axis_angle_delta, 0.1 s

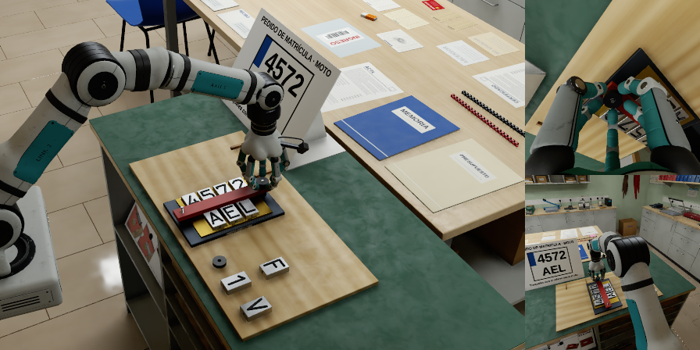R 682 110 920, -1 0 -100, -100 4 1, 38, tips 0 -27 146, 26 -8 146, 16 22 146, -16 22 147, -26 -9 147. Base. Camera 199 -1145 1990, 28 73 -62, 94 -35 1

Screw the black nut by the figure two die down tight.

position: 0.0 0.0 -0.2; rotation: -0.03 0.20 -0.98 0.1; gripper: 2.9; thumb: 0.0 0.4 0.0; index: -0.4 0.1 0.0; middle: -0.2 -0.3 0.0; ring: 0.3 -0.4 0.0; little: 0.4 0.2 0.0
base: 0.0 0.0 0.0
